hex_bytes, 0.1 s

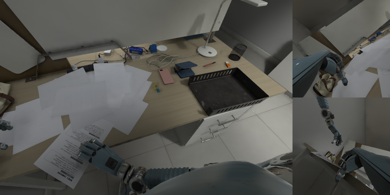R -252 601 142, -65 70 31, -63 -72 29, 46, tips 16 58 128, 25 120 127, 6 120 127, -11 121 122, -27 123 106. L -505 443 165, -5 91 40, 11 41 -91, 48, tips 16 -57 128, 25 -121 127, 6 -121 127, -11 -122 122, -27 -125 106. Camera 1345, 0 79 61, 100 0 0

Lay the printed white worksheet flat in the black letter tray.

800800800800800800A5D8028427F38007B98008007C28018007C38007FF7C68008008008008008008008D6800800800800800800800800800800800800800800800
